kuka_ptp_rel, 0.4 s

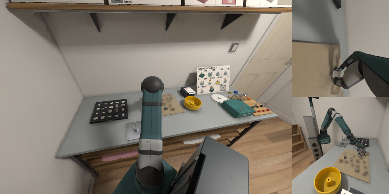R joints 54 38 102 -11 -52, 430 -543 786, -16 -59 -79, 97 -26 0, 11, tips 15 28 124, 15 64 125, 6 43 71. Torso joints 480. Base. Head -51 39. Camera -6 106 1443, 49 -60 -63, -78 -63 0

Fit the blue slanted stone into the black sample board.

PTP_REL {A1 -1.70, A2 -3.94, A3 0.59, A4 3.43, A5 0.43}
GRIP(0.0)
SET_thumb({thumb_x 1.0, thumb_y 5.9, thumb_z -1.3})
SET_index({index_x 0.9, index_y -5.6, index_z -1.4})
SET_middle({middle_x 0.1, middle_y 0.1, middle_z -2.8})
